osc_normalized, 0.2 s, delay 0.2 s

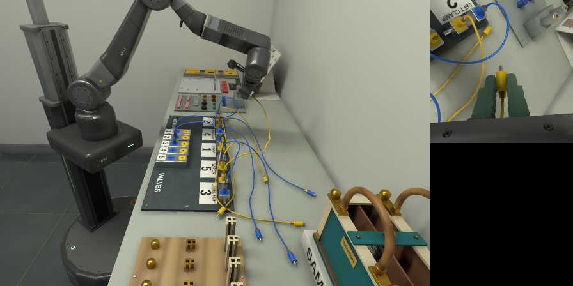R 497 405 192, -42 54 -73, -1 80 60, 12. Camera 946 -493 570, -46 71 -53, 82 57 4

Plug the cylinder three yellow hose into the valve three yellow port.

[-0.101, -0.313, 0.025, 0.205, -0.330, 0.281, 1.00]
